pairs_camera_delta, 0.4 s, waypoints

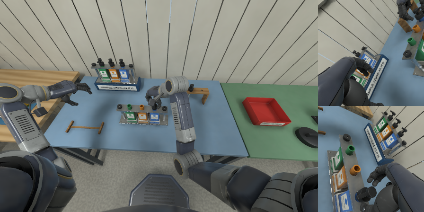R -26 -12 629, 0 59 81, -70 -58 42, 46, tips 15 16 124, 24 77 125, 6 77 125, -10 40 65, -22 40 58. L -388 -43 580, 9 30 95, -65 74 -17, 70, tips 15 -4 124, 24 -89 126, 6 -89 125, -10 -40 66, -21 -39 60. Base. Camera 662, 0 -60 -80

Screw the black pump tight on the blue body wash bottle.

R: position x=-29 y=-1 z=-12 rotation rx=-1.0 ry=-2.5 rz=-3.4 thumb thumb_x=+0 thumb_y=+0 thumb_z=+0 index index_x=+0 index_y=+1 index_z=+0 middle middle_x=+0 middle_y=+1 middle_z=+0 ring ring_x=+0 ring_y=+0 ring_z=+1 little little_x=+0 little_y=+0 little_z=+1 | L: position x=+0 y=+0 z=+0 grip=+1 thumb thumb_x=+0 thumb_y=+0 thumb_z=+0 index index_x=+0 index_y=+0 index_z=+0 middle middle_x=+0 middle_y=+0 middle_z=+0 ring ring_x=+0 ring_y=+0 ring_z=+0 little little_x=+1 little_y=+0 little_z=-1 | base forward=+0 left=+0 turn_left=+0.0
